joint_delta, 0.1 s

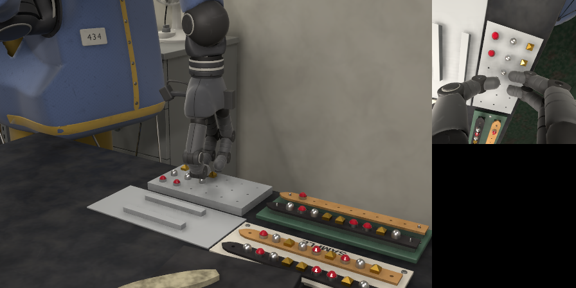R joints 122 35 -122 118 -67 17 55, 676 -172 36, 1 0 -100, -40 92 0, 13, tips 0 -19 159, 15 17 160, -15 17 160. Torso joints 443. Base. Camera 1312 -801 396, -66 68 -32, 72 70 0

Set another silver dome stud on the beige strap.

R498502499502500500501499t500500500i500500500m500500500 B500500500
